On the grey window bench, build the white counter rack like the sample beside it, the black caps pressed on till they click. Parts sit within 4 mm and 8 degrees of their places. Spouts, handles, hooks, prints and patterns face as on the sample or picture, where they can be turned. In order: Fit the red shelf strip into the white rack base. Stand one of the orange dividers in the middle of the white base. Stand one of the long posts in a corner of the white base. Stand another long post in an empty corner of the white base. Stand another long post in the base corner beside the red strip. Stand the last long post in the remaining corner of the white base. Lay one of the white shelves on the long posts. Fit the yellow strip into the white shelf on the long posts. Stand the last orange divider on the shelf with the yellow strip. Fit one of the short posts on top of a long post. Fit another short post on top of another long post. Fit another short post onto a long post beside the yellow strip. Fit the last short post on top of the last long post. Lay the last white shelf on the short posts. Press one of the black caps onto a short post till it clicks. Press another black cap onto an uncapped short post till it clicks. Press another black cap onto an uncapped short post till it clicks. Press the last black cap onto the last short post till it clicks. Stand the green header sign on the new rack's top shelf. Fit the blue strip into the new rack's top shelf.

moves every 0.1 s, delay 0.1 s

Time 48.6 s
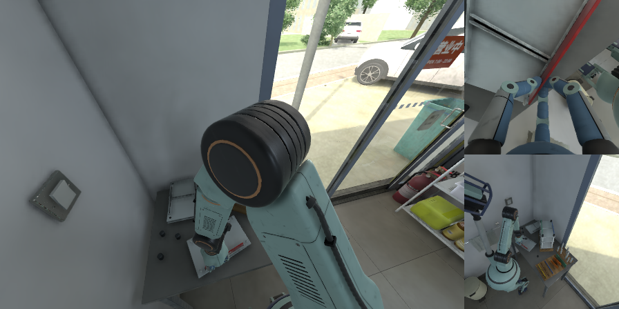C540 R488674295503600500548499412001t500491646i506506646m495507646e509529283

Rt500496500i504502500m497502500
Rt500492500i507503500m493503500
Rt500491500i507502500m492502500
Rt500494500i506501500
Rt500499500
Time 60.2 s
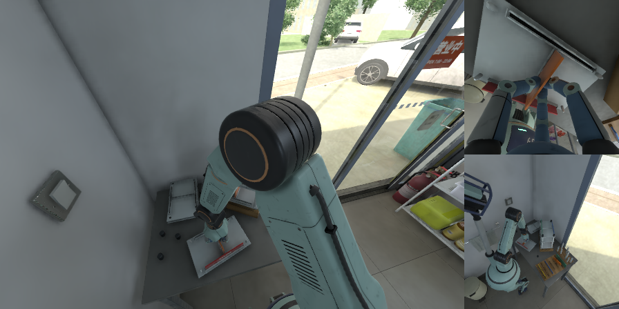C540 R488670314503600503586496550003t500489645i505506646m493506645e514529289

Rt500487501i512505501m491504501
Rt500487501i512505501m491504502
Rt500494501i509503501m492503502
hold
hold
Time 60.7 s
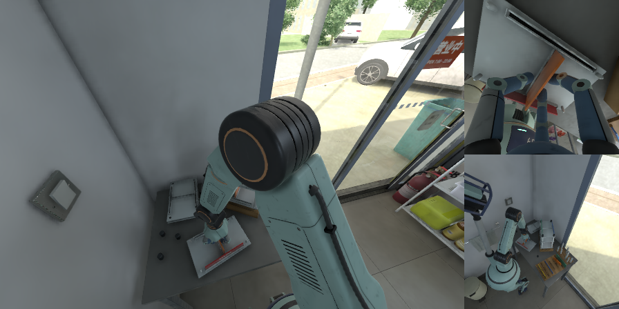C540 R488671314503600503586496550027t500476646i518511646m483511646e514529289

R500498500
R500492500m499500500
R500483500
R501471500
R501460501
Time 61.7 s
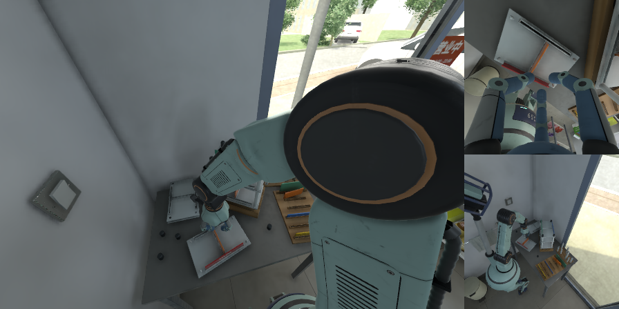C540 R490638316502600503585497552028t500478647i519511646m481511647e534514270

R509449514499494500500
R511449517500493500500
R513451519500493500500
R514454523499492499500
R516456527499492499500
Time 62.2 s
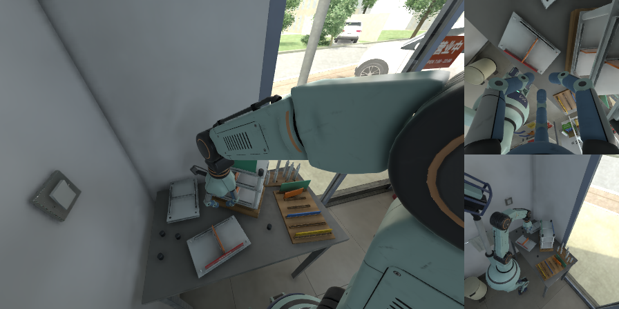C540 R496610324501600502578498562028t500478647i519511646m481511647e543511261

R518460531500492500500
R521464534500491500500
R523469538500491499500
R524474541500492499500
R526481544500492500500
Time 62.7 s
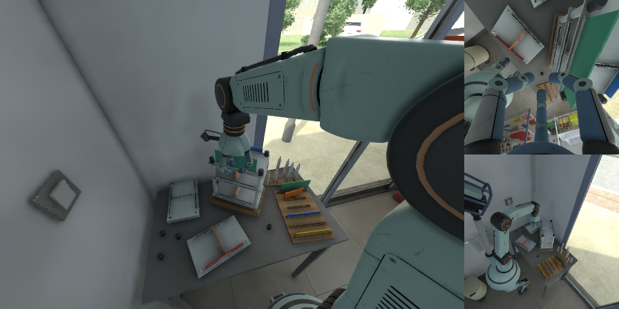C540 R507589342501600501567498574028t500478647i519511646m481511647e543512266

R528486545500492500500
R530492546500491499500
R530498546500491499500
R530503545500492500500
R531507544500492500500
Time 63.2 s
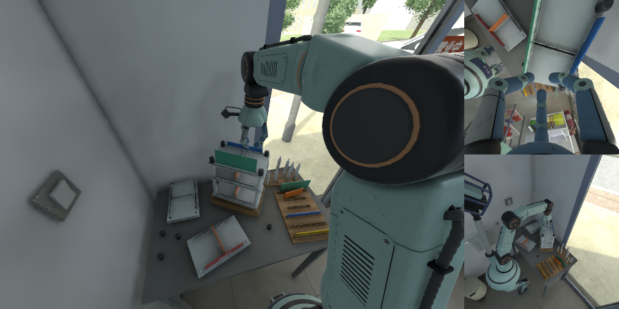C540 R523584367500600500554500584028t500478647i519511646m481511647e542519285

R532513543500491499500
R531518542501491499500
R529522540501492500500
R528527538500492500500
R526533535500493500500
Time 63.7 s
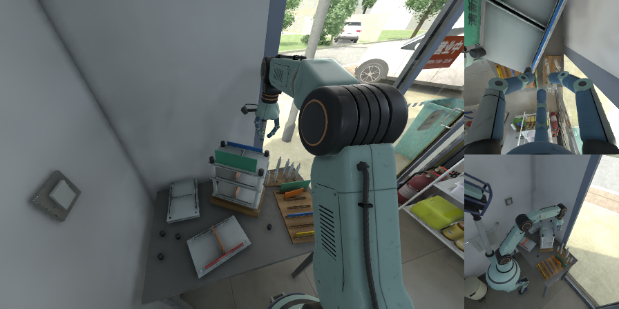C540 R540592390500600499540501592028t500478647i519511646m481511647e546533306

R523537531501494500500
R521541527501495499500
R518546523501496499500
R514550518500496500500
R510550513
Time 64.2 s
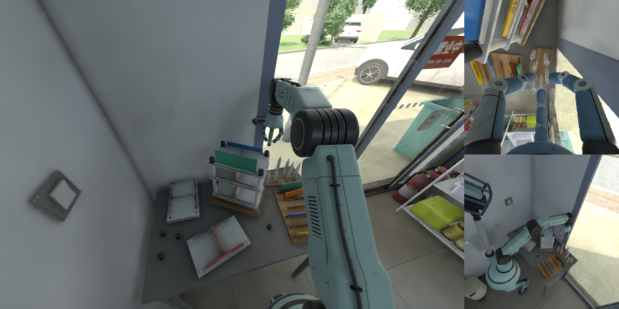C540 R551615405500600499530501595028t500478647i519511646m481511647e550549320

R507549509501499500500
R504544505
R502531502
R500519501
R500508500
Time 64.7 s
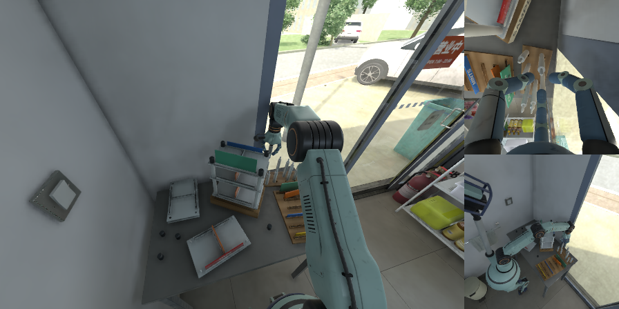C540 R554637409500600499529501596028t500478647i519511646m481511647e551556325

R500502500
hold
hold
R500504499
R500508499
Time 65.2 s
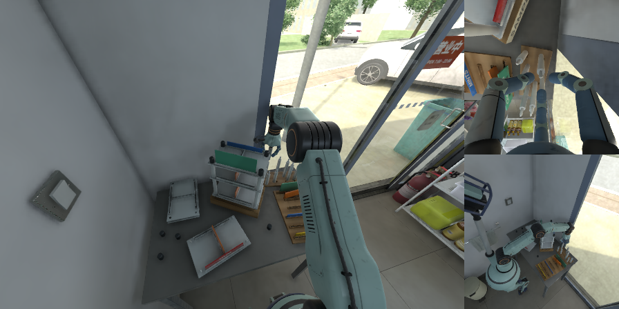C540 R554638409500600499529501596028t500478647i519511646m481511647e551556325

R500515499500500499500
R500522499
R500525500
R500524500
R500518500
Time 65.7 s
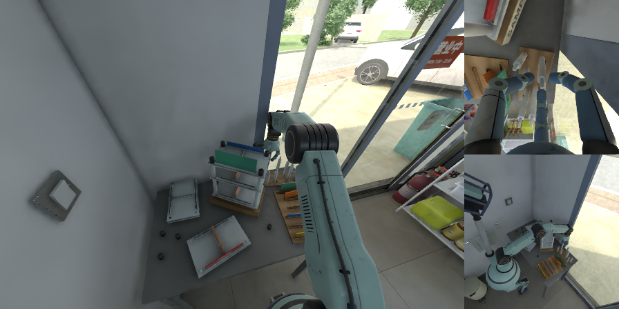C540 R554649408501600499529501596028t500478647i519511646m481511647e551560327

R500510500
R500504500
hold
hold
R500500500
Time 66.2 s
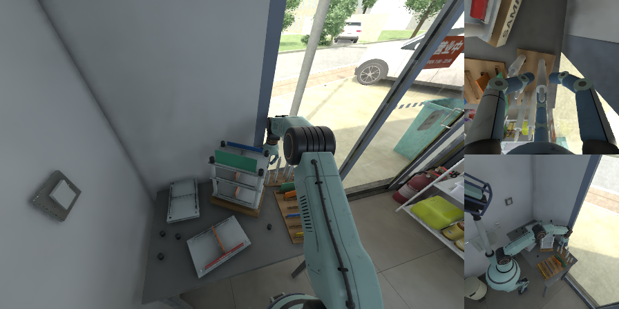C540 R554653408501600499529500596028t500478647i519511646m481511647e551561328

Rt500505500i496497500m504498500
hold
Rt500505500m504498500
Rt500505500i496498500m505497500
Rt500505500i496498500
Rt500505500i496498500m505497500
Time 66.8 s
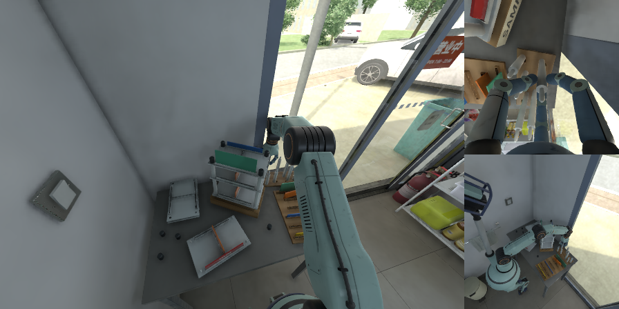C540 R554653408501600499529500596016t500485647i514508647m486508647e551561328

Rt500502499i498499499m503498499
Rt500505497i493496496m508495495
Rt500509495i488493493m513493492
Rt500511494i486492492m514492491
R500499500
R500494500t500510495m513493493
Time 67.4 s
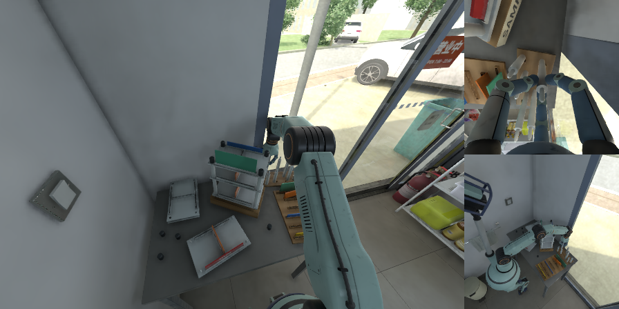C540 R554653408501600499529500596013t500486646i513507646m488507646e551561328

R500487500
R500479500
R500472499
R500462496
R500454491
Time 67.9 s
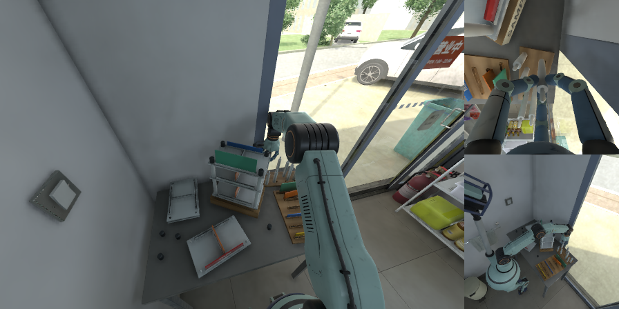C540 R554642408501600499529500596013t500486646i513508646m488507646e551555324

R501451483
R502453474
R503460465
R504467457
R505475452
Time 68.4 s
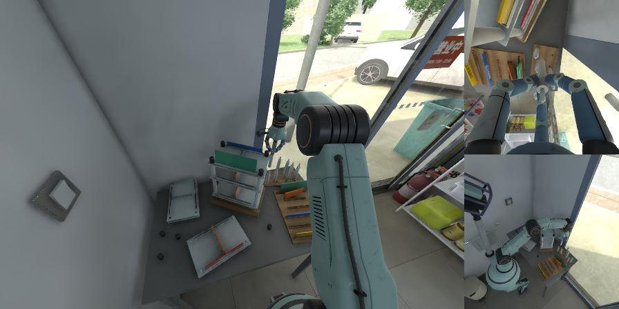C540 R555618394501600500529500596013t500486646i513508646m488507646e551534308

R505480449
R504484447
R502488446
R498491446
R493493446
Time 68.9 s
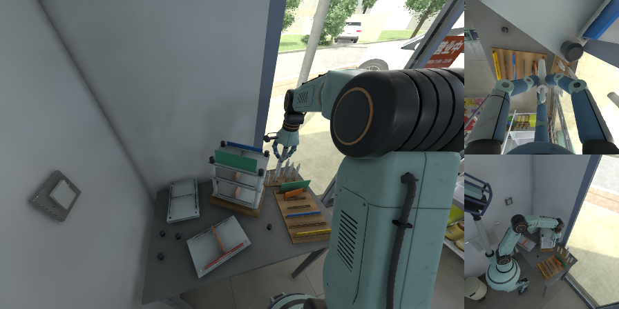C540 R557609366501600500529500596013t500486646i513508646m488507646e550517282

R486496447
R479499450m512492492
R472502453
R466505457
R461508463
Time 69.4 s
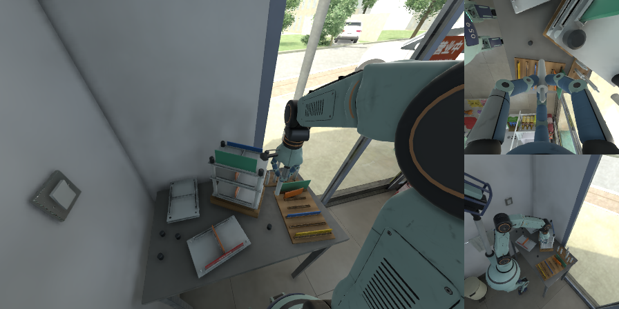C540 R546608339501600500529499596013t500486646i513508646m488507646e547510258

R457510468
R454512473
R452514476
R451516480
R450517483
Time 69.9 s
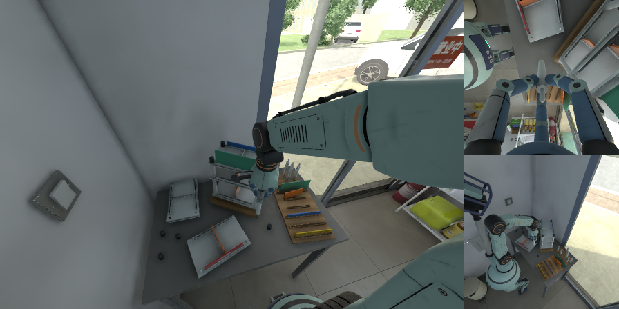C540 R522615323502600500528499596013t500486646i513508646m488507646e548509254

R448518486
R448519488
R448520490
R448521491
R448522493
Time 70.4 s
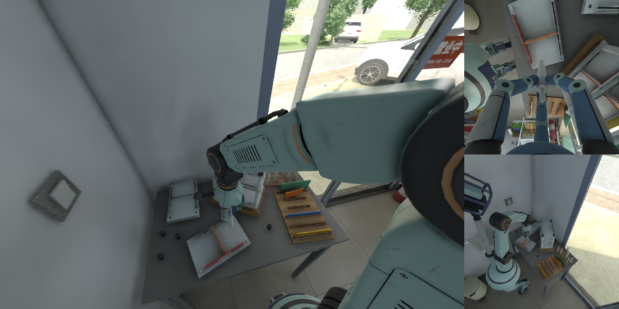C540 R495624316502600500529499596013t500486646i513508646m488507646e539512265

R448523494
R449524495
R449525496
R452526498
R459525499
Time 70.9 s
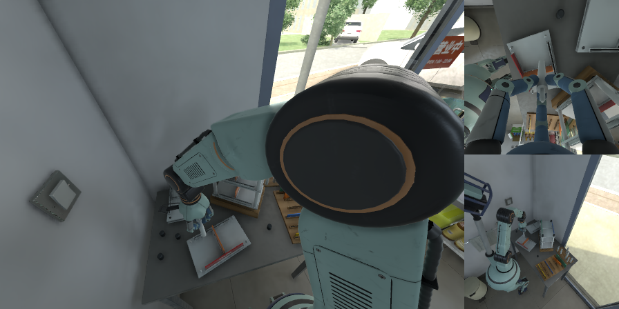C540 R468637313502600500529499596013t500486646i513508646m488507646e519521276

R473521499
R486516500i487492492m512493493
R494508500
hold
hold
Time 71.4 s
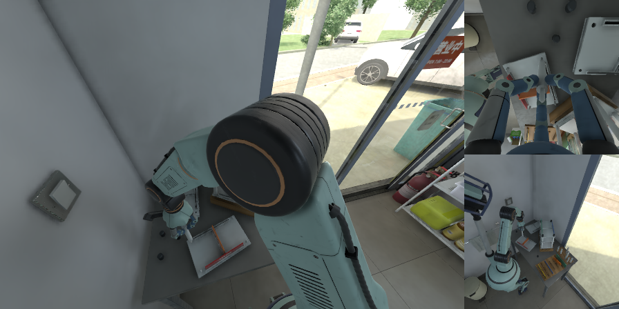C540 R458645313501600500529500596013t500486646i513507646m488507646e512525279

hold
R501501500499500499500t500514492i482489488m518489489
R501502499t500515492i480488487m519489488
R500503499499500499500t500516492m519488488
R500504500499500499500
R500506500i480488487
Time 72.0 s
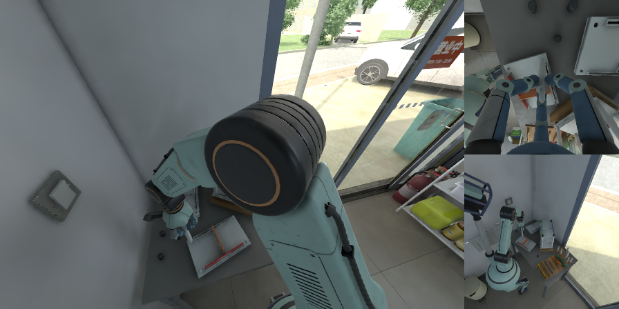C540 R458646313503600498528501596012t500487646i512507646m488507646e511526280

R500508500
R500509500
R500510500
R500511500
R501513500
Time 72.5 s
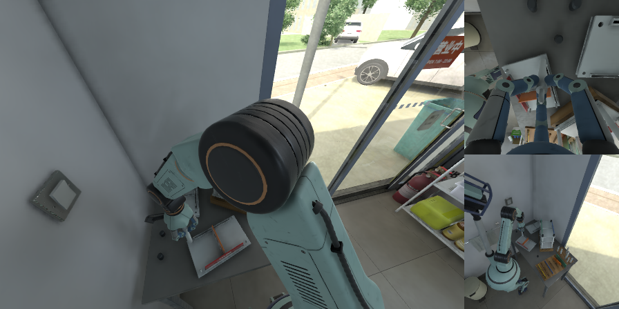C540 R458650313503600498529501596012t500487646i512507645m487507646e508528282

R501511500
R500508500
hold
Rm521488487
R501505500
R501502500
hold
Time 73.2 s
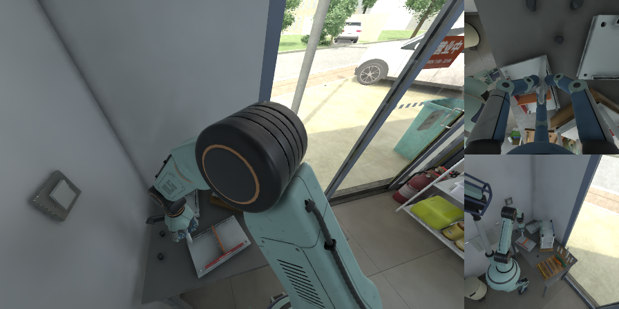C540 R458652313503600498529501596012t500487646i512507645m488507646e508528282

R500502499
hold
hold
R500500500
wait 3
Rt500514493i483490490m518490489
R500501500t500506497i493496496m508496496
R500502500t500499500i501500500m499500500
Rt500497500i502501500m498501500
Rt500495500i504502500m496502500
Rt500493500i506503500m494503500
Rt500494500i506504500m494503500
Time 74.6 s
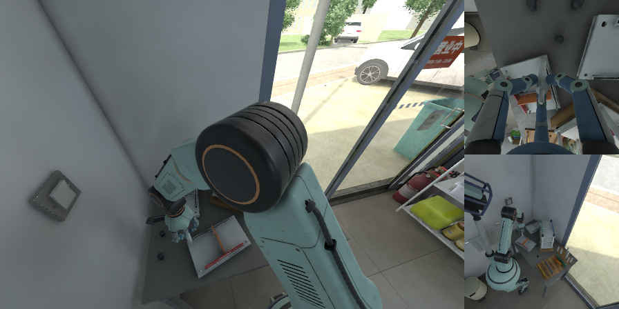C540 R458652313503600498529501596019t500482646i515509646m485509646e508529282

Ri503502501m497502500
hold
R500495500
R500487500
R501477500
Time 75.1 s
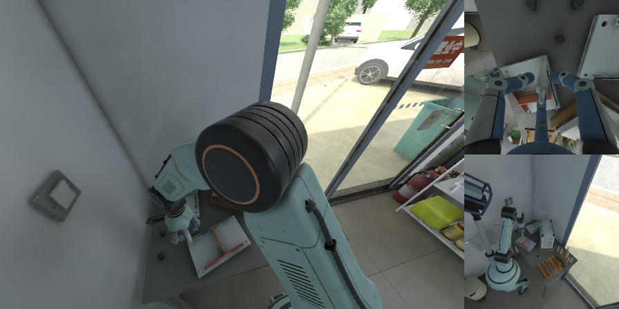C540 R458650313503600498529501596029t500478646i519511647m481511646e509527281

R502468501
R506459503
R512453506
R518452509
R523453512
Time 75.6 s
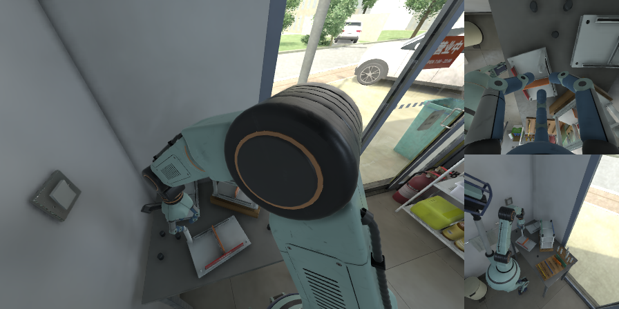C540 R462630315503600498528501596029t500478646i519511647m481511646e521519274

R528456515
R532459516
R535462517
R536465518
R537468520
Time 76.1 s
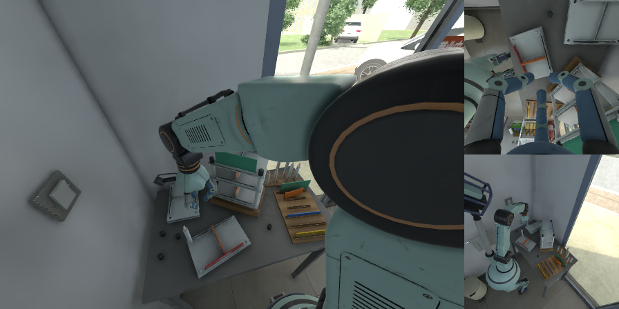C540 R479607323502600498529501596029t500478646i519511647m481511646e536513267

R539469521
R541472523
R541476524
R542479527501500500500
R542482529
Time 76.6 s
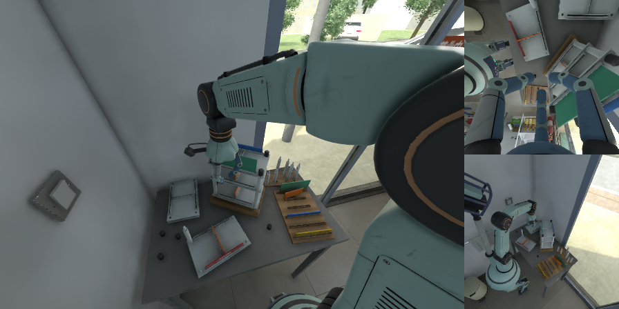C540 R498592333502600498529502596029t500478646i519511647m481511646e542511264

R542487532
R541491534
R539496536
R539499538
R538503540
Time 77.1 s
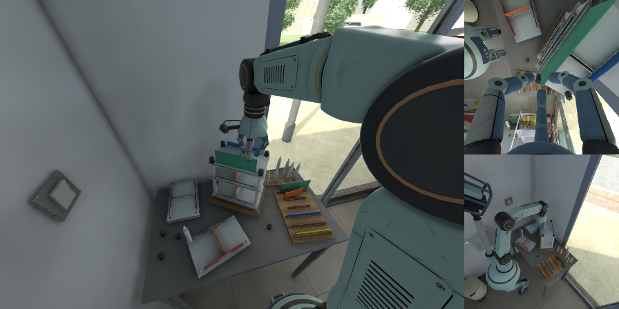C540 R523585353501600498529502596029t500478646i519511647m481511646e544514273

R536507540501500500500
R535510541
R534513541
R533516541
R532518541
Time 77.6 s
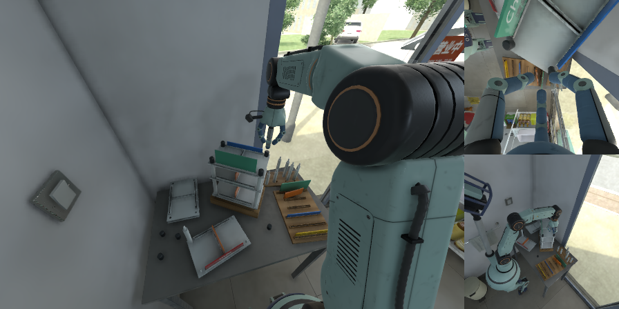C540 R543590374501600498529502596029t500478646i519511647m481511646e547522292

R531521539501500500500
R530524539
R529527538
R527531537
R525534534
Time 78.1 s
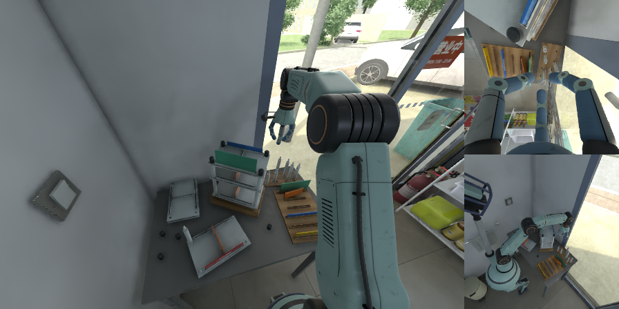C540 R558601394500600498529502596029t500478646i519511647m481511646e552535309

R523537532
R521541528
R518545524502500500500
R513546519
R508545513
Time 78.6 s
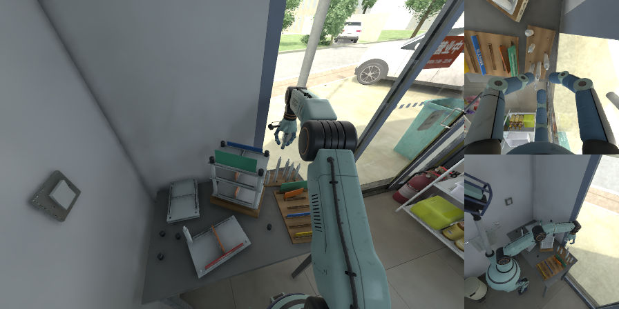C540 R571624411500600499529501596029t500478646i519511647m481511646e560560327

R504535507
R502522503
R501511500
R500504500500500500500
hold
